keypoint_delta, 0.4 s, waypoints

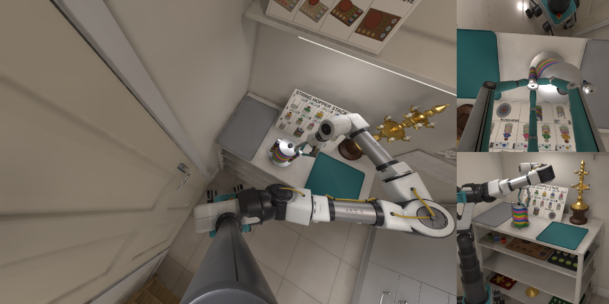R 413 826 293, 0 100 0, -54 0 84, 21, tips 0 -17 199, 15 8 199, -14 8 199. Base. Camera 1024, -1 94 33, 100 1 0

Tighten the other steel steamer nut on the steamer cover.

R500499499503500495497500505t500496500i502502500m497502500 B500499500
